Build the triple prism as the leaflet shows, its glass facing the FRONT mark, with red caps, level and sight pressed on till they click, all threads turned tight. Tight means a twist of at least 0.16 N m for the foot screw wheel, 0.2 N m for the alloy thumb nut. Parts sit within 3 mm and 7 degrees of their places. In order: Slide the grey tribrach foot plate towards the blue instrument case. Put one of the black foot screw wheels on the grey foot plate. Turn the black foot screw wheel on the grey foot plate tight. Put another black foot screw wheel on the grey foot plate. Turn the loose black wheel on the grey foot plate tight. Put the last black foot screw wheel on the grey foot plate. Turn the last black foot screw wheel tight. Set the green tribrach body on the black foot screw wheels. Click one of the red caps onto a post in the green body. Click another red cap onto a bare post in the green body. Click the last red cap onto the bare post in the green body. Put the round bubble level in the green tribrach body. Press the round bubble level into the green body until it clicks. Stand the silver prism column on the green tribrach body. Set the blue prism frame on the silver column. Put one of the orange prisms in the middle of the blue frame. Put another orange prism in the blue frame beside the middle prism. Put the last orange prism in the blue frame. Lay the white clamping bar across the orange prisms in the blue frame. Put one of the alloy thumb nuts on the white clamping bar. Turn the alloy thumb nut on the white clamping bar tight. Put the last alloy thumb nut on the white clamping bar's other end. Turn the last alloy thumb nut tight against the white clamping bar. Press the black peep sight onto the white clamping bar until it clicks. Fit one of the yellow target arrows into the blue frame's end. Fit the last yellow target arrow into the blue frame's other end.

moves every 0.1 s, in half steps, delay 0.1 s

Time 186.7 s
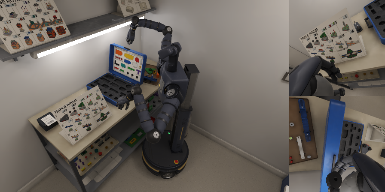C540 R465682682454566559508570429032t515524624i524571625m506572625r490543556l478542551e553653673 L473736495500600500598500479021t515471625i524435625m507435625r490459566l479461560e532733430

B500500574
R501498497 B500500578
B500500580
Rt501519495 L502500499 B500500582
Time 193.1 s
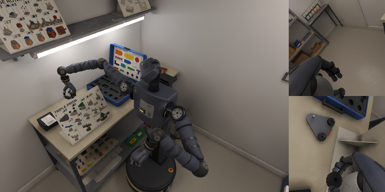C540 R350749547464584460582549529032t515524624i524571625m506572625r490543556l478542551e419692585 L499736390500600500587500550021t515471625i524435625m507435625r490459566l479461560e583733379

R506548573525484492500t502523493i499489497m500488496
R509538561523486492500m500489496
R512530551521486494500m500488496
R512522543519488494500i498488497
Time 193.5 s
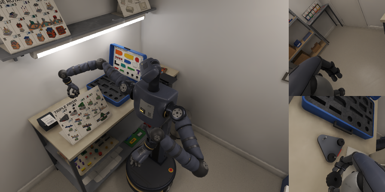C540 R352759563473592472580537546032t514524624i524570625m506572625r490543556l478542551e419691584 L499736390500600500587500550021t515471625i524435625m507435625r490459566l479461560e583733379

R515516541515488493500t502516496i498492498m500492497
R517516540515488491500
R521516542517486491500
R530518553521480488500t502517496m500491498
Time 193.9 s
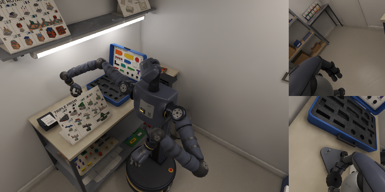C540 R355764572481596481577527558032t515524624i523571625m506572625r490543556l478542551e419690584 L499736390500600500587500550021t515471625i524435625m507435625r490459566l479461560e583733379

R539518563525474484500t502518495i499491498
R541522564524470482500t502519495
R537526555519468484500t502521494i499489498m500489497
R529530541515468487500t502524493i499488497m500488496
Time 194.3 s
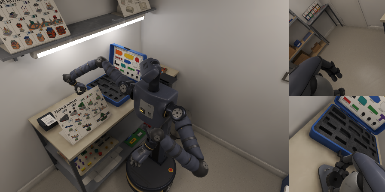C540 R362768584493599493568510573032t515524624i524571625m506572626r490543556l478542551e420686584 L499736390500600500587500550021t515471625i524435625m507435625r490459566l479461560e583733379

R520534526511472493500t503526492i498487497m500487496
R513534515504474496500t502523493i498489497m499489496e504502504
R507532507500478498500t502517496i499491498m499491497
R504520502500486500500
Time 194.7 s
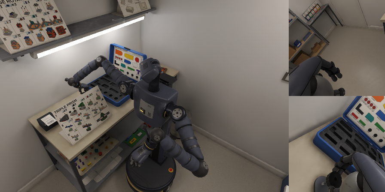C540 R368776591500600500549500587032t515524624i523571625m506572625r490543556l478542551e421685584 L499736390500600500587500550021t515471625i524435625m507435625r490459566l479461560e583733379

hold
Rt501517496i499492499m500492498
hold
R500500498
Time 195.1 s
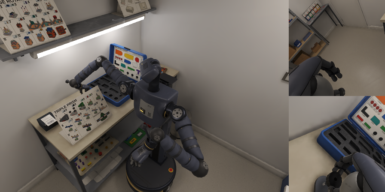C540 R368777591500600500545500589032t515524624i524571625m506572625r490543556l478542551e421685584 L499736390500600500587500550021t515471625i524435625m507435625r490459566l479461560e583733379

R498506498t501515496
R496512500i499493498m500493498
R496514500t501514497
R498514500
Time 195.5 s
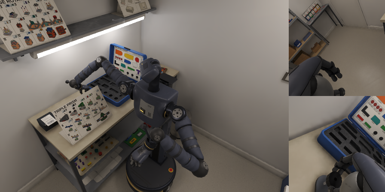C540 R367779591500600500545500589032t515524624i524571626m506572626r490543556l478542551e421686584 L499736390500600500587500550021t515471625i524435625m507435625r490459566l479461560e583733379

R500522500t501515496i499492498
R500530500t501516496m500492497
R500536500t502517496
R500534500
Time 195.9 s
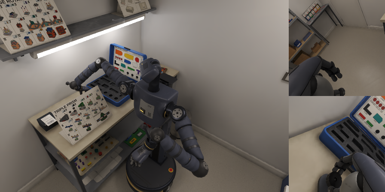C540 R367784591500600500545500589032t515524624i524571625m506572625r490543556l478542551e418690583 L499736390500600500587500550021t515471625i524435625m507435625r490459566l479461560e583733379

R500524500i498492498
R502516500
Rt501518496i499491498m500491498
Rt502520495i499490498
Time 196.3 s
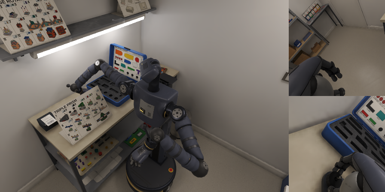C540 R367789591500600500545500589032t515524624i523570625m506571625r490543556l478542551e418692583 L499736390500600500587500550021t515471625i524435625m507435625r490459566l479461560e583733379

Rt502524493i499489497m500489497
Rt502526492i498488497m500488496
R500504500498504498500
R500504500498534500500
R500504500500568500500t502525492
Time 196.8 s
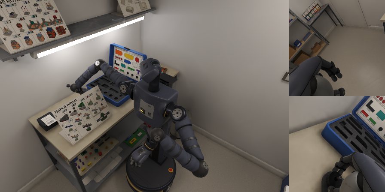C540 R367789591500600500549500587032t515524624i524570625m506571625r490543556l478542551e417694583 L500736390500600500587500550021t515471625i524435625m507435625r490459566l479461560e583733379

R500504498500594500500
R500504498500610500500t503524493m500489496
R502504498498618500500t503523493i499489497
R502504498498620500500
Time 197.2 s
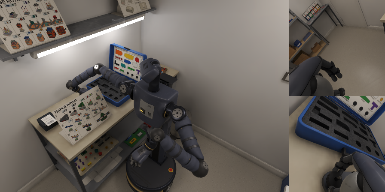C540 R367789591499600501590500544032t515524624i524570625m506572625r490543556l478542551e414703581 L499736390500600500587500550021t515471625i524435625m507435625r490459566l479461560e583733379

R500504496498620500500m500489497
R500504496498620500500i498490498
R500502496498614500500
R498502496498608500500
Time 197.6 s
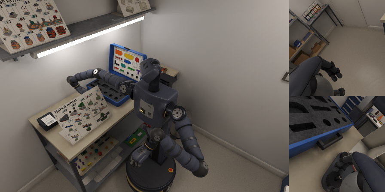C540 R367789591500600500586500450032t516524624i524570625m507571625r490543556l478542551e412711580 L499736390500600500587500549021t515471625i524435625m507435625r490459566l479461560e583733379

R498502496498608500500
R498502496498608500500t501522494m499490497
R498502496498612500500
R496502496500616500500e529418514
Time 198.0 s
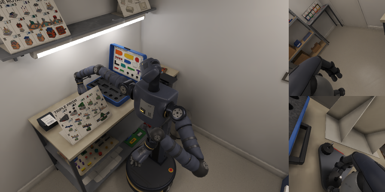C540 R367789591500600500535500406032t516523624i524570625m507571625r490543556l478542551e414703582 L500736390500600500587500549021t515471625i524435625m507435625r490459566l479461560e583733379

R496502498500610502500
R496502498500596502500t500521495i499491498m500492498
R496502498500570500500t500510498i499496499m500496499
R496502498498540500500t501500500i500501500m500501500
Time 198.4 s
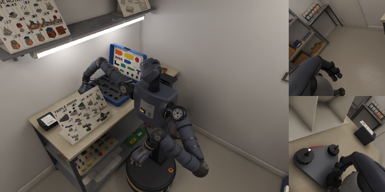C540 R368789591500600500452500412032t516523624i524570625m506571625r490543556l478542551e421684584 L500736390500600500587500550021t515471625i524435625m507435625r490459566l479461560e583733379

R496502500498516502500t501499500i500502500m500502500
R496502500500504502500t501498500i500503500m500503500
Rt500497500i500504500m500504500
R500500498500500500500t499495500i500505500m500505500r500498502l500499502
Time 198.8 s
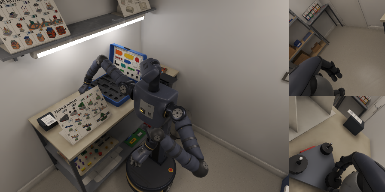C540 R367789591500600500442500418038t517520625i524572625m506573625r490543556l478542551e422683584 L499736390500600500587500550021t515471625i524435625m507435625r490459566l479461560e583733379

Rt499495500r500499504l500499503
Rt499497500i500503500r500498507l501498505
Rt499500500l501499503
R504500502r500500504
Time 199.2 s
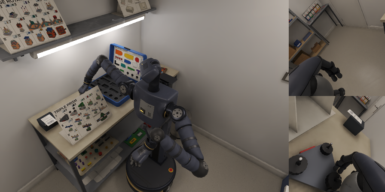C540 R367789591500600500442500418047t516515625i524577625m506577625r490541561l478540555e422683584 L499736390500600500587500550021t515471625i524435625m507435625r490459566l479461560e583733379

R504500502500482500500r500500502l501499503
R502498500500450500500r500500502
R500500498500418500500
R500502498500396500500r500500502l500500502
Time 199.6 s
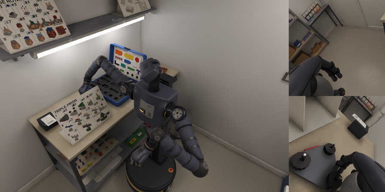C540 R368789591500600500464500407047t515516625i524577625m506577625r490541564l479539558e419689584 L500736390500600500587500550021t515471625i524435625m507435625r490459566l479461560e583733379

R500502500500386500500r500499501
R500500502500386498500
R500500502502390498500
R502500500502392500500
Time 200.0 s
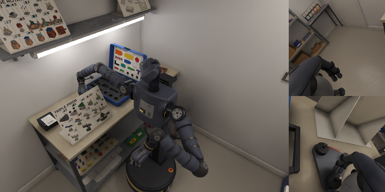C540 R368789591500600500544500410047t515516625i524577625m506577625r490540566l479539560e414706581 L499736390500600500587500550021t515471625i524435625m507435625r490459566l479461560e583733379

R500500498500392500500
R500500500500388500500
R498500500500384500500
R498500498500382500500
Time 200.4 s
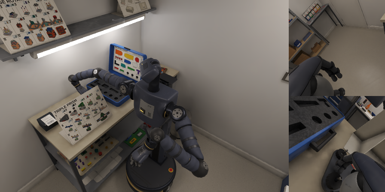C540 R368789591500600499596500470047t515516625i524577625m506577625r490540566l479539560e412711579 L499736390501600500587500550021t515471625i524435625m507435625r490459566l479461560e583733379

R498498496502382500500t500505500i500496500m500495500
R500498498502382502500
R500498498500388500500t500505500i500496500m500495500e519440514
R502498498500402500500t500505500i500496500m500495500
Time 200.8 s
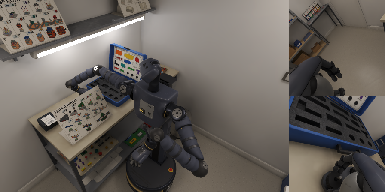C540 R368789591500600500584500554039t515520625i524574625m506573625r490540566l479539560e415699582 L499736390501600500587499550021t515471625i524435625m507435625r490459566l479461560e583733379

R500500498500422500500t500499500i500496500
R500500500500458500500i500496500m500499500
R500500500500498500500t500510498m500496499l500500499
R498500500500540500500t501525494i499491498m500490496r500500497l500500497
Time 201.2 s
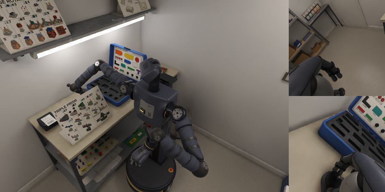C540 R368789591500600500551500586037t515520625i524571625m506571626r490540566l479539560e417693583 L500736390500600500587500550021t515471625i524435625m507435625r490459566l479461560e583733379

R498502500500574500500t502529492i498489497m500487495l501500497
R500500502500600500500t503519495i498491498m500490496r500500497
R500500502500612500500t504519495i498490498m499489497r500500497l501501498
R502500500500618500500l501500498
